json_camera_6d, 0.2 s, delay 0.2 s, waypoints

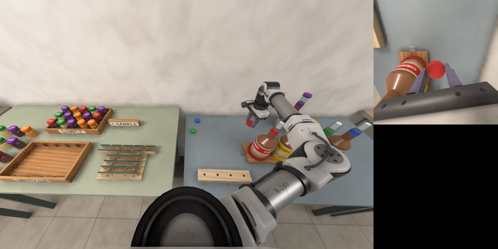R 377 -12 734, 0 67 74, -20 -73 66, 43. Base. Head 0 48. Camera 1451, 0 -67 -74
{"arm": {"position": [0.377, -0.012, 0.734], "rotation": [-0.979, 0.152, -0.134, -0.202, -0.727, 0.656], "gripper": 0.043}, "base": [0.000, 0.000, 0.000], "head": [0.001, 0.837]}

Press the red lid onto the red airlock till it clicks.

{"arm": {"position": [0.393, -0.058, 0.639], "rotation": [-0.978, 0.154, -0.137, -0.207, -0.726, 0.656], "gripper": 0.032}, "base": [0.000, 0.000, 0.000], "head": [-0.009, 0.820]}
